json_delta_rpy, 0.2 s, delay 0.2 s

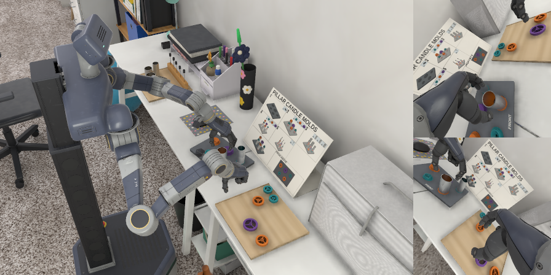R 444 -346 162, 0 1 -100, 91 42 1, 57, tips 15 10 125, 23 82 125, 7 82 125, -10 40 66, -21 39 59. L 505 -86 126, 0 0 -100, -83 56 0, 62, tips 15 -8 125, 24 -85 126, 7 -86 125, -10 -41 62, -22 -40 56. Base. Camera -19 -1336 1323, 26 72 -65, 94 -35 -1

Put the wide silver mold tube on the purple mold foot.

{"right": {"position": {"x": 0.0, "y": 0.3, "z": 0.2}}, "left": {"position": {"x": -7.6, "y": 45.0, "z": 1.0}, "rotation": {"roll": 0.0, "pitch": -0.2, "yaw": 2.6}, "grip": 0.66, "ring": {"ring_x": 0.0, "ring_y": -0.1, "ring_z": 1.5}}}
